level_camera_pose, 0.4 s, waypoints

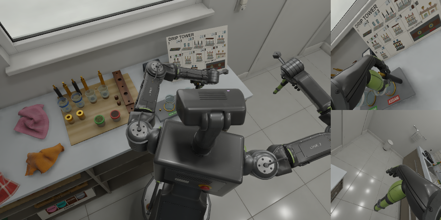R 604 807 628, -1 100 0, 93 1 37, 96, tips 15 -12 123, 21 106 124, 4 106 125, -13 107 122, -28 104 102. L 222 998 791, 0 100 1, 44 1 -90, 14, tips 15 -30 124, 24 -58 125, 6 -60 125, -10 -43 56, -22 -42 50. Base. Camera 1941, 2 85 52, 100 -3 0
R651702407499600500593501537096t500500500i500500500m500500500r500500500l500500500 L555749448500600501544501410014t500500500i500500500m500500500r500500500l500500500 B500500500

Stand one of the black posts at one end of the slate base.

L555749448500600501544501410021t500505501i500496500m500495500
